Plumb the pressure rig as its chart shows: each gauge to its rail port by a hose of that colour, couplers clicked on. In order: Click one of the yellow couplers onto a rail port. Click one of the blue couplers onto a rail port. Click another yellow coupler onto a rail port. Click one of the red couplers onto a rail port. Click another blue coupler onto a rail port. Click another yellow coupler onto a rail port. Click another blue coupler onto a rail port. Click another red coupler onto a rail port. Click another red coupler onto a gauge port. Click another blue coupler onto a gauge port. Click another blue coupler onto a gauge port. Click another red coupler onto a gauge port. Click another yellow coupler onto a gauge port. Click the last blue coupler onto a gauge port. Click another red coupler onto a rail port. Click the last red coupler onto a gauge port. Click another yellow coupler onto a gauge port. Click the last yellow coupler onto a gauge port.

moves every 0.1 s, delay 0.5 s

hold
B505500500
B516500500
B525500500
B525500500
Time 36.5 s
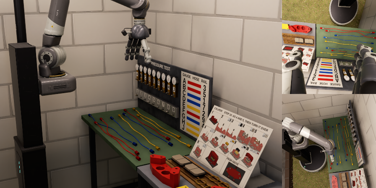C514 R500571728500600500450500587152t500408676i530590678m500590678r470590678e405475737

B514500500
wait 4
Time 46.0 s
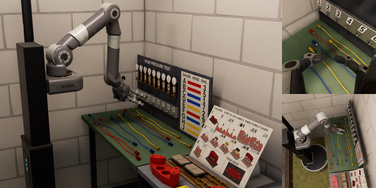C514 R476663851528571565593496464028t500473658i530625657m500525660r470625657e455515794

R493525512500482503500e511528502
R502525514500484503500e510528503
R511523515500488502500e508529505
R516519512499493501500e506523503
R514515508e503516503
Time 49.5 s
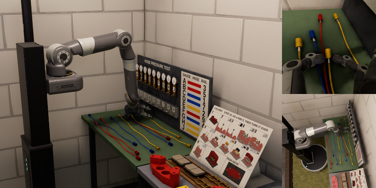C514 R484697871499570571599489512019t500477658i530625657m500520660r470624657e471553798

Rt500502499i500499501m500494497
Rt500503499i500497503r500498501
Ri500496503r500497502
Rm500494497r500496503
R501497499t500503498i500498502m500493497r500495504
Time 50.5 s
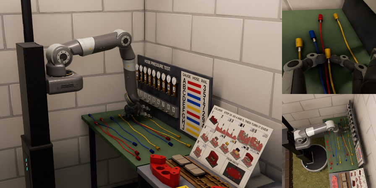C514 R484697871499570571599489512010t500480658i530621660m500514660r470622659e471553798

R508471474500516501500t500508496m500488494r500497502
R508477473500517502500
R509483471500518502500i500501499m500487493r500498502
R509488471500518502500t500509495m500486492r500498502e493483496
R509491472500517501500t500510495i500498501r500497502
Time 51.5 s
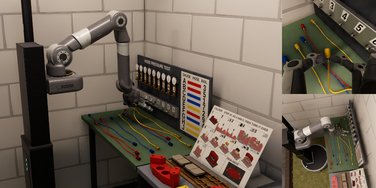C514 R492672850528571564594492468009t500480658i530617664m500513660r470612667e465526791

R514498474500518501500e497497502
R517499476500518501500t500513492i500496502m500481488r500498502e498498501
R521500479501517501500e499500501
R525501481501517501500t500514492i500498502m500479487r500497502
R530502484500518501500
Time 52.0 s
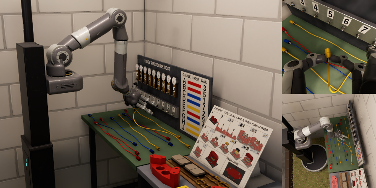C514 R499669833546572552579495438009t500480659i530610668m500513660r470608669e465522788

R535503487500518501500t500515491i500497502m500478486
R537504490501516501500i500498501r500498501
R535504492501515500500m500477485r500498501
R528503494500512500500t500516490i500498501m500476484r500497501
R518502497499507500500
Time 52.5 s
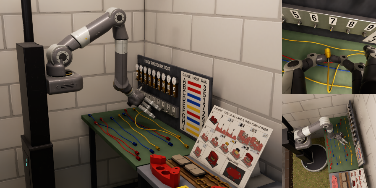C514 R511670821559573536553498415009t500480659i530606671m500513660r470605671e464521788

R508501499499503500500
R502500499500501500500t500517489i500497501m500474483r500498501
hold
R500499500t500518488i500497501m500473481r500498502
hold
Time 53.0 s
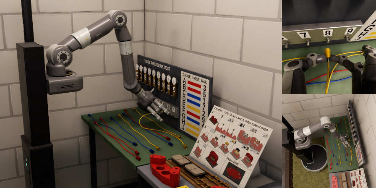C514 R530672817565573520529500404009t500480659i530603672m500513660r470602673e465525790

Rt500519487i500498501m500472480r500497501
R501500500500499499500
R502500500500497499500t500520487i500497502m500471479r500498501
R503500499500495499500r500498501
R504500499501493499500
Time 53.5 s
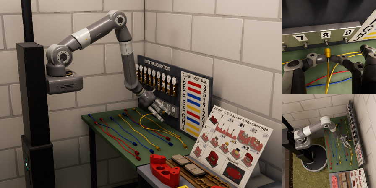C514 R531672816566573518527500404009t500480659i530599674m500512661r470600674e465525791

R504500500501495499500
R505499501
R506499503500499500500
R507500504
R508500503
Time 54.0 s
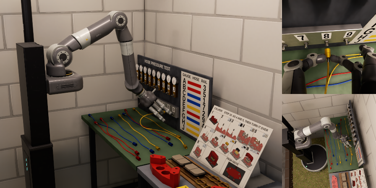C514 R532672816566572522532499405009t500480659i530596676m500512661r470596676e466526790

R509500504
R512500505
R514499506
R515499506
R512499505
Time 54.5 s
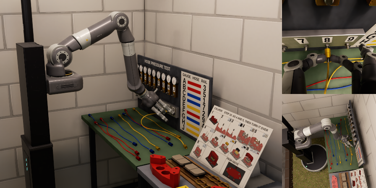C514 R535672818565572525536500407009t500480659i530596676m500512661r470595676e468526787

R510499504
R506500502
R504500501
R503500501
hold
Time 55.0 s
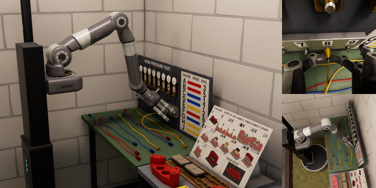C514 R537672819564573525536500407009t500481658i530596676m500513660r470595676e468527787

hold
R500500499
R497500498t500515491i500499500m500477485e498499503
Rt500505497m500491496
Rt500499500i500501500m500501500
R498500499t500498500i500501500m500502500
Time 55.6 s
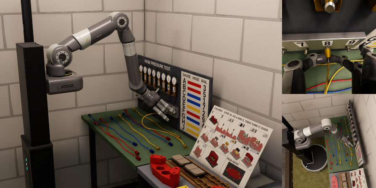C514 R537672819565572525536500407009t500480659i530596676m500513660r470595676e468527787

R498499499t500496500m500504500
R497496498t500495500m500505500
R495493498t500492499i500514492m500511499r500514492
R488488499500498500500t500495499i500520488r500517491
R479485500500495500500t500497499i500522486r500517490
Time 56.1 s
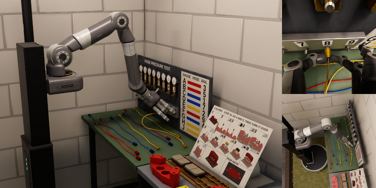C514 R537671819565572525536500407009t500480659i530595676m500512661r470595676e468527788

R470483503500492499500i500516489r500515490
R463483507499489499500i500510492r500513490
R458486510499487499500r500510492
R456490513499485499500t500501500i500503497r500506495
R458495514499484500500i500504496
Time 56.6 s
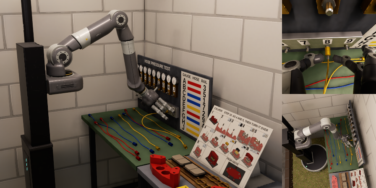C514 R534669818565572525536500407022t500474658i530602673m500520660r470601673e466523786

R460501516500483500500e498498501
R464507517500483499500i500505496
R466512518500483499500i500503497
R468515518500483499500i500503497
R469517518500483499500i500501499
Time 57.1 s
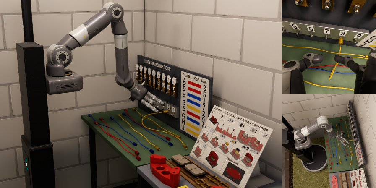C514 R514660821560571536554497416029t500472657i530621660m500525660r470622659e461513783

R470518519500483499500
R470518519500483499500
R470518519500483499500e504519514
R470518519499483499500e501518517
R470518519499483499500e501518515
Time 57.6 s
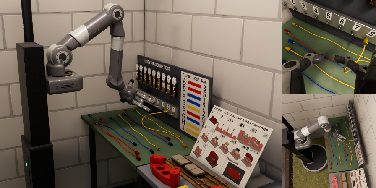C514 R491664831546571554580495440028t500473657i530624657m500525660r470624657e462517786

R470517519500483499500e500518515
R471517518500483499500e499518516
R471518518500484499500e498517517
R472517518499484499500e496517516
R474515517499485499500e494514516
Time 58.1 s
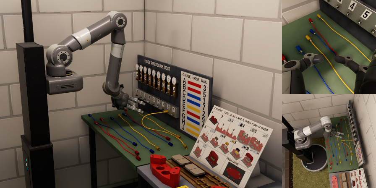C514 R473674841528570565595492469028t500473657i530625657m500525660r470624657e465527793

R481511513500489500500e495511512
R487508508500493500500
R494503503
hold
hold
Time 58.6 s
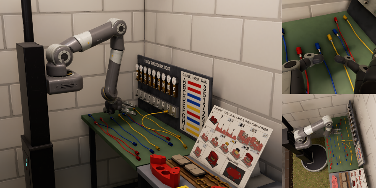C514 R458683850510570571599489497028t500473657i530625657m500525660r470624657e463538803

R501502504500497500500
R501505508500493501500
R501509512500490501500
R501512513500489500500
R501514511500492500500
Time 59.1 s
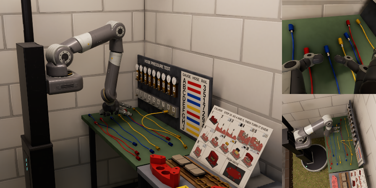C514 R449688855500570571599488512028t500473657i530625657m500525660r470624657e461541807

R500515507500496500500t500504500m500496500
R499512504t500505500m500495500
R499508502
R499504500500500500500t500503500m500495500
Rt500503500m500495500
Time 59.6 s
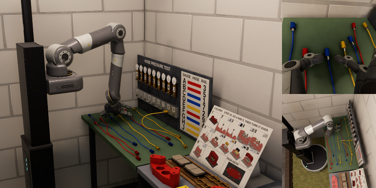C514 R449692860489570570596489526028t500473657i530625657m500525660r470624657e462545807

Rm500495500
Rt500503500m500495500
Rt500504500m500495500
Rt500504500m500495500
Rt500503498i500499501m500495497
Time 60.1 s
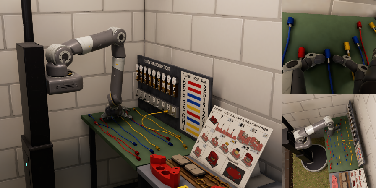C514 R449697862487570570595488529019t500478657i530625657m500520660r470625656e463550809

Rt500503498i500496503m500494497r500496504
R501500500i500495504m500493497r500494505
R501495500i500495504e497494502
R501488500500501501500t500504498i500497503r500496503
R504478498500503501500i500497503m500493497r500496503
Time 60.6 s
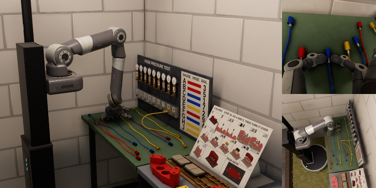C514 R449697862487570570595488530011t500480658i530625657m500515661r470625656e462550809

R510470493500506501500t500505497i500496503m500492496r500496503
R517467488500510501500t500506497i500499501
R522467486500513501500i500499500m500491495r500496503e498467484
R526468484500516501500t500507497i500498501m500490495e496468484
R527470483500517502500t500507496i500499501m500489494r500497502
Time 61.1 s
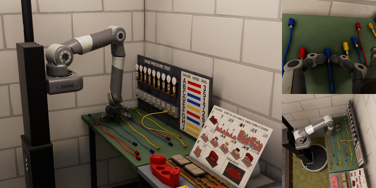C514 R449695862487570570595489529010t500480658i530620661m500513660r470620661e462547809

R528472482500517502500t500508496i500497502m500488494
R528475483500517501500i500496503m500487493r500498502
R527480483500517501500t500509495i500498501r500498502
R527484483500517501500i500497502m500486492r500497502e494484491
R527489483500517501500
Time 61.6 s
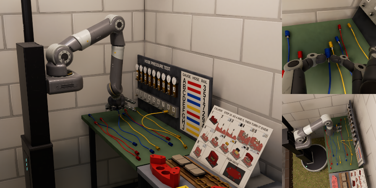C514 R460677856501571571599490508009t500480659i530616664m500513661r470615665e461530801

R526492484501518501500t500510494i500497502m500485491r500498501
R527495485501518500500
R527497484500517500500t500511493i500497502m500483490r500498501
R526499484500517501500
R526500484501518501500t500512493i500497502m500482489r500497502
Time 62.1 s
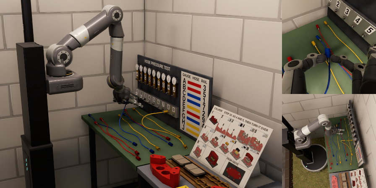C514 R475665847520571568597493478009t500481659i530613666m500513661r470613667e459517791

R527500485500518500500e497501506
R527500486500517500500t500513492i500498501m500481488r500498502e496501508
R526502487500517501500e497503508
R527505488500518501500t500514491i500497501m500479487r500497501
R527507492501518501500
